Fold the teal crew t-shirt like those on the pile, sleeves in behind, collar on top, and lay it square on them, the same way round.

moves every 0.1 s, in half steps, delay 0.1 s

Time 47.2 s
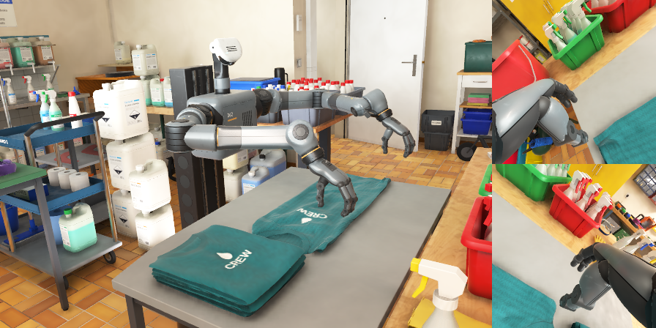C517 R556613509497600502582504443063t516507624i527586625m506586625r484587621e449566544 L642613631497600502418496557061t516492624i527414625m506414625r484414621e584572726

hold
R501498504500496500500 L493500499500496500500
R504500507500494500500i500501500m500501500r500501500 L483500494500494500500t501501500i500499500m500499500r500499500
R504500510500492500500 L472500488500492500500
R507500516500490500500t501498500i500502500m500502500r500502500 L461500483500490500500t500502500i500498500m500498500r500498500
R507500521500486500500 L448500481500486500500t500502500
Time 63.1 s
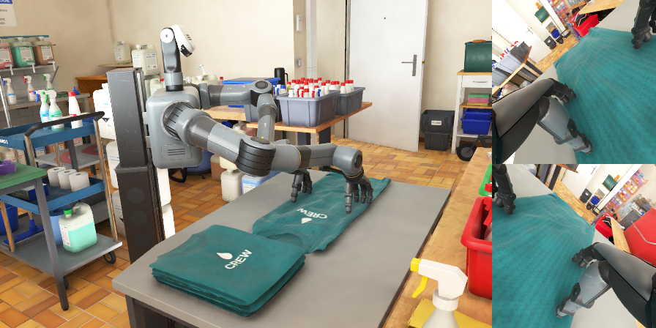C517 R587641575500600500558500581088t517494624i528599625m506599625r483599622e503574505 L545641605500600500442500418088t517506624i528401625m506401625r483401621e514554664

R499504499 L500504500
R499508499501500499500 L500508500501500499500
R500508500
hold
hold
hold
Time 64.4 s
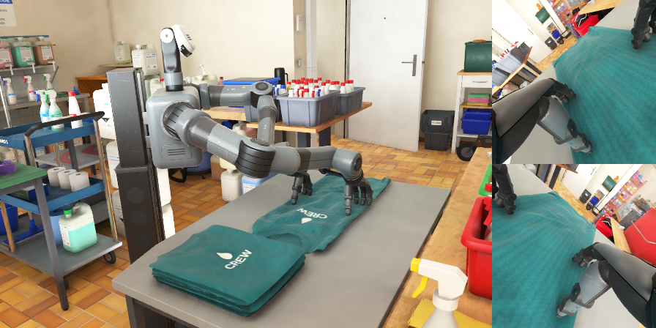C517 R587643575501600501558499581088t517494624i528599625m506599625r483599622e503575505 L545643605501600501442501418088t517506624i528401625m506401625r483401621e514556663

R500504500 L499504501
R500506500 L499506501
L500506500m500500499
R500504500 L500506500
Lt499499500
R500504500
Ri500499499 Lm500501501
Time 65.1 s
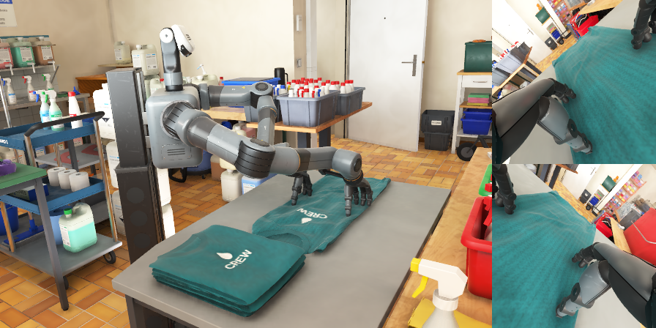C517 R587644575501600501558499581088t517494624i528599625m506599625r483599622e503576505 L545644605501600501442501418089t517506624i528401625m506400624r483401621e514556663

Rm500501499
Rt499501499 Lt500499500
Rt500502500i500498500m500499500r500499500 Lt500497500i500502500m500503500r500501500
R500504500t500507501i500494501m500497501r501494499 L500506500t500492502i500504501r501506500
R500506500t500515502i499489501m500494500r501492499 Lt500482502i499510501m500506500
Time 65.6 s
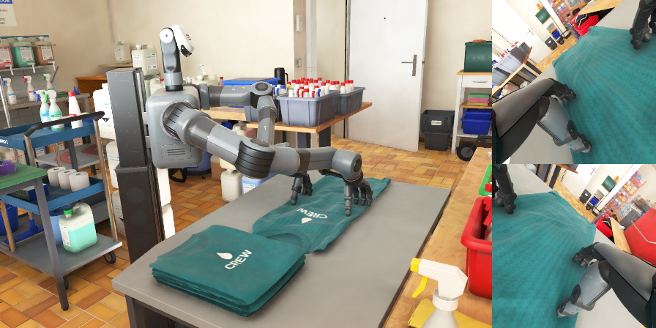C517 R587644575501600501558499581086t517495623i528597624m506598624r483597621e503576505 L545644605501600501442501418086t517505624i528402625m506401624r483403621e514556663

Rt501523502i499486502m500492501 L499506501t501470501i499517502m500510501r500505500
Rt501521501i499488501m500492500r500496500 Lt502464498i499520501m500511500
Rt501512500i500493500r500496500 Lt502474497m500508500r500503500
Rt500502499i500498499r500495500 Lt501488497i500508499m500505500r500505500
Rt500498499m500498500r501494500 Lt500503500i500502499m500501500r500503500
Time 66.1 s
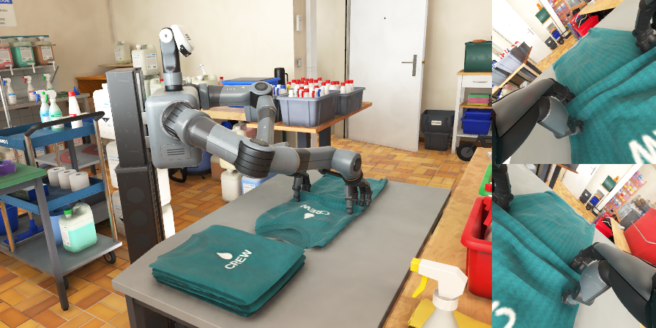C517 R587644575501600500558499581055t517514625i527583625m506589624r484588621e503576505 L545643605502600501442502418036t518470623i527419626m506414624r484410621e514556663

R501508499t500498499i500499499m500496500r501493500 Lt499519501i501494499m500496500r500499500
Ri500498500m500495500r501493500 Lt499527501i501489499m500493500r500496500
Ri500498500r501494500 Lt499527500i501488499m500493500
Ri500497500m500496500r500495500 Lt500522499i501490499m500494500
Lt500515498i501493499r500499500
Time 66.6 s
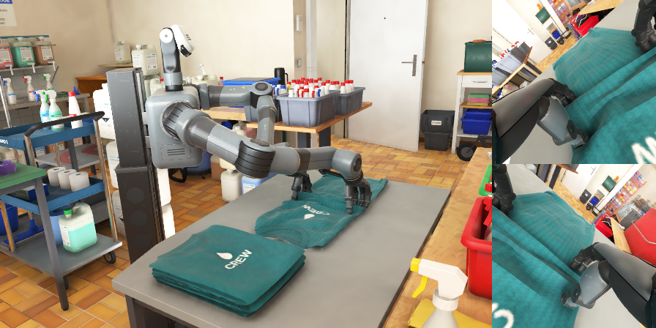C517 R587644575501600501558499581054t517512624i527582625m506585624r485578621e503576505 L545644605501600501442501418074t517498624i528408625m506407624r483408621e514556663

Lt500510498
Lt500501499i500501500m500501500r500501500
Rt500498500i500501500m500501500r500502501 Lt500492502i500505501r500505500
Rt500494500i501506500m500505500r499509501 Lt501479502i499512501m500505500r501506500
Rt500491500i501510500m500507500r499513500 Lt501468500i499518500m500509500
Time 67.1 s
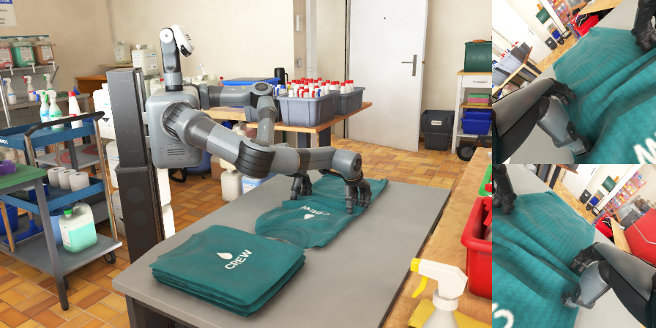C517 R587644575501600501558499581055t517511624i527582625m506585624r484580622e503576505 L545644605501600501442502418074t517499624i528408625m506408624r484411621e514556663

Rt500491500i501510500m500507500r499511499 Lt502469498i499517500m500509500
Rt500492499i501507500m500506500 Lt501479497i499513499m500509500r501506500
Rt500494499i500505499r500503500 Lt501491498i499511499m500511500r501511500
Ri500503500 L500508500t500500499m500510500r501515500
Rt500501500i500499500m500499501r500499500 Lt500503500m500507500r501512500
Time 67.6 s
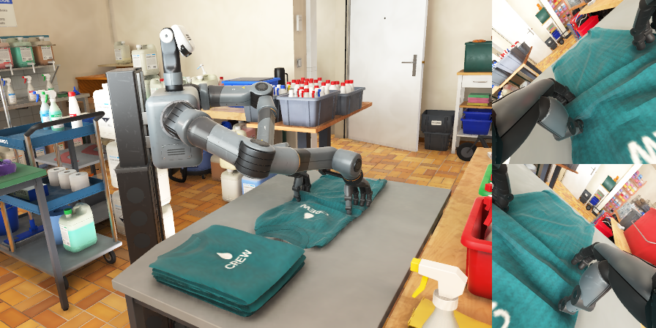C517 R587644575501600501558499581075t517501623i528593624m506592624r483591621e503576505 L545644605501600501442501418028t518471622i526428624m506424624r485423621e514556663

Rt500508501i500495501m500498501r501494500 Lt499507501i500499500m500500501r500503500
Rt501517500i499491500m500495500 Lt499515502i501489501m500491501r499490500
Rt501524499i499487500m500493499 Lt499521502i502483501m500486501r499487500
Rt501518499m500493500r500497500 Lt500520501i502483501m500486501r499487500
Ri499492500m500493500r501493500 Lt500517500i501487500m500489500r499491499
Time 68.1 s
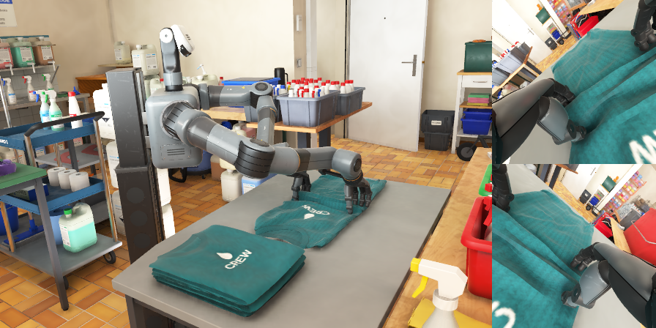C517 R587644575501600501558499581046t517521623i527581625m506585624r484585621e503576505 L545644604501600501442501418059t517490624i527415625m506414625r484416622e514556663

Rt500503499i500494499m500493500r501490500 Lt500512499i501491499m500492499
Rt499500500m500494500r501491500
Ri500497500m500496500r501494500 Lt500500499i500499500m500501500r500501500
Rt500496501i500501501m500500501r500499500 Lt500493501i500504501m500502501r500504500
Rt500489501i501506501m500505501r499507500 Lt501478501i499512501m500507501
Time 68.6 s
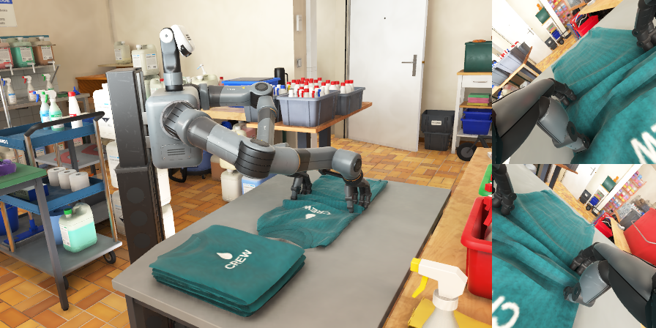C517 R587644575501600501558499581038t517523623i526576625m506579624r485574621e503576505 L545644605501600501442501418074t517499623i528408625m506408624r484413621e514556663

Rt500484501i501510500m500508500r499512500 Lt502466498i499520500m500510500
Rt499485500i501510500m500508500r499511500 Lt502464494i498521498m500512499r500502500
Rt499488500i501508500m500507500 Lt502474493i499518497m500513498r501506500
Rt499492499i501506499 Lt501489497i499513498m500513499r501511500
Rm500503500 Lt499503501i500506499m500509500r501515500
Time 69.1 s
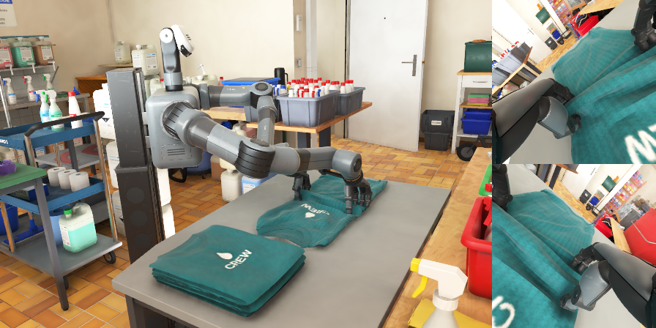C517 R587644575501600501558499581066t516505624i527588625m506588624r484587621e503576505 L545644605501600501442501418014t519460619i525432623m506426623r484420621e514556663

Rt500501500i500499500m500499500r500498500 Lt499507503i500502501
Rt501510501i500494501m500498500r500495500 Lt499511503i500497501m500498501r500503501
Rt501522499i499488500m500494500 Lt499519503i501489501m500491501r499492501
Rt502532496i499483499m500491499 Lt499524502i502483501m500486501r499487500
Ri499485498m500490499r500495500 Lt499522501i502483501m500487501r499488500
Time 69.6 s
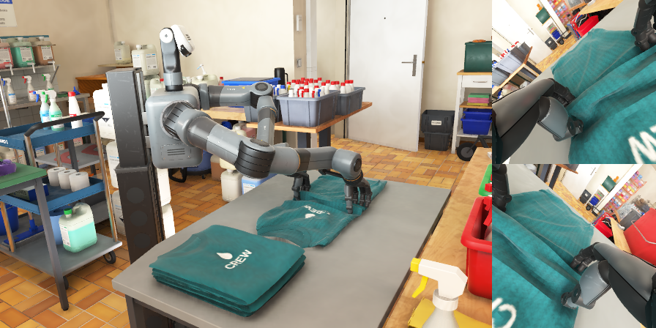C517 R587644575501600501558499581041t517523623i526578624m506583624r484582621e503576505 L545644604501600501442501418038t517478623i526425624m506422624r485423622e514556663

Rt501511498i499490499m500491500r501491500 Lt500518501i501486501m500490501r499492499
Rt500499501m500493501r501489500 Lt500513500i501490500m500493501
Rt499495502m500495501r501490500 Li501493500
Rt499495501r501493500 Lt500499500i500499500m500500501r500501500
Rt499493501i500502501m500501500r500499500 Lt500488500i500505500m500502500r500504500
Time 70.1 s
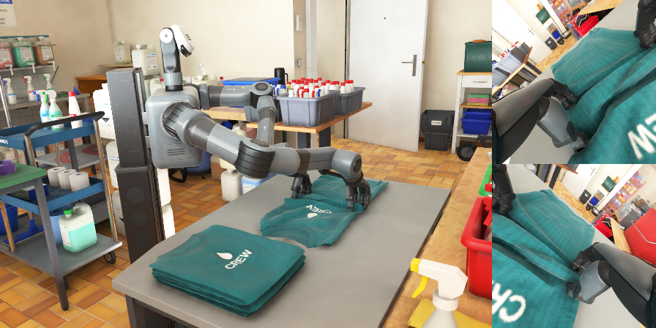C517 R587644575501600501558499581023t517531622i526569623m506572624r485569621e503576505 L545644604501600501442502418067t517496623i527412625m506413625r484415621e514556663

Rt499486501i501509501m500506500r499508500 Lt501474498i499513499m500507499
Rt500482502i501513501m500510501r499512500 Lt502464494i498520498m500510498
Rt500483502i501513501m500510501r499512500 Lt503469493i498519498m500512499r500505500
Rt500487500i501510500m500508500 Lt501485496m500510499r501509500
Rt500490500i501507500m500505500 Lt500501501i500505500m500508500r501512500
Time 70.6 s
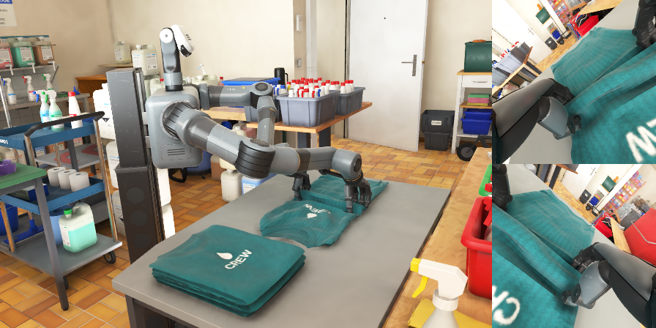C517 R587644575501600501558499581054t517512624i527582625m506583625r484582621e503576505 L545644605501600501442502418013t519459618i525432623m506426623r485423621e514556663

Rm500503500 Lt499508504m500505501r501510500
Rt500499500i500499500m500499500r500499500 Lt499508503i500501501r501507500
Rt500508500m500499500r500496500 Lt499509503i500498501m500499501r500501500
Rt501520499i499491500m500496500 Lt499515502i501491501m500493501r499492500
Rt502532495i499484499m500492499 Lt499519502i501487501m500489501r499488500
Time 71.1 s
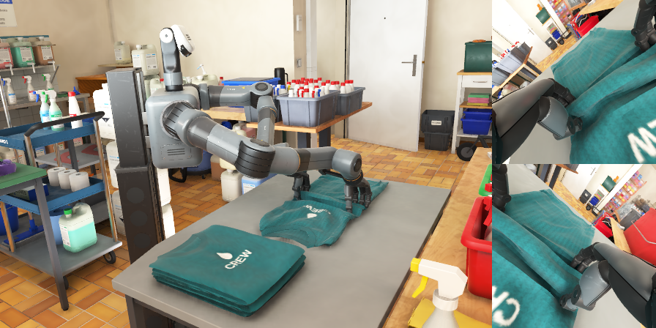C517 R587644575501600501558499581053t517514624i527582625m506584624r484580621e503576505 L545644605501600501442502418024t517471622i525432624m506429624r485430621e514556663

Rt503533492i499482497m500490498r500498500 Lt499518501i501486501m500489501r499488500
Rt502520495i499486498m500490499r501493500 Lt500515500i501489500m500491500
Rt500503500i500493499m500493500r501490500 Lt500511500i501491500m500494500
Rt499494503i500497501r501490500 Lm500496500
Rt499494503i500499501m500497501 Lt500500501i500500501m500500501r500502500
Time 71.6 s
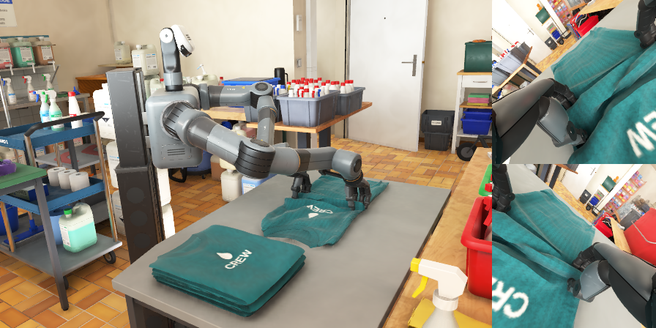C517 R587644575501600501558499581015t518538620i525567624m506571623r485570621e503576505 L545644605501600501442501418057t517491623i527417624m506417624r484419621e514556663

Rt499492502i500502500m500500501r500499500 Lt500490500i500504500m500501500r500505500
Rt499486502i501507500m500505501r499507500 Lt501477498i499511500m500505500
Rt499482502i501511501m500508501r499511500 Lt502467493i499517497m500508498
Rt499483501i501511501m500508500r499510500 Lt503469492i499518497m500510499r500503500
Rt499486501i501509501m500507501 Lt501484496m500509499r501506500
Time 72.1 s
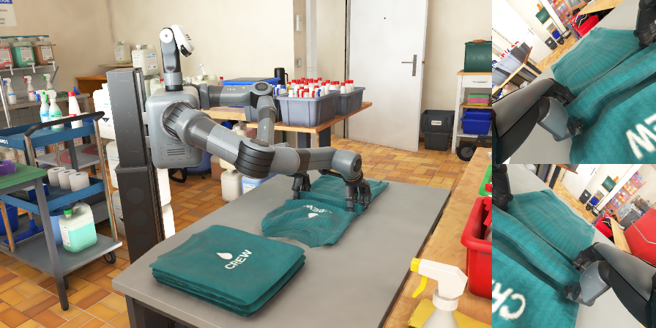C517 R587644575501600501558499581040t517520623i526576625m506577624r485577621e503576505 L545644605501600501442501418015t518461619i525432623m506425623r485424621e514556663

Rt500489500i501506500 Lt500501501i500504500r501508500
Rt500492500 Lt499508504i500500501m500503501r501508500
Rt500499500i500499500m500499500r500498500 Lt499508503
Rt500509500i500497500r500495500 Lt499509503i500498501m500499501r500501500
Rt501522498i499490499m500495499 Lt499514503i501492502m500496501r499494500
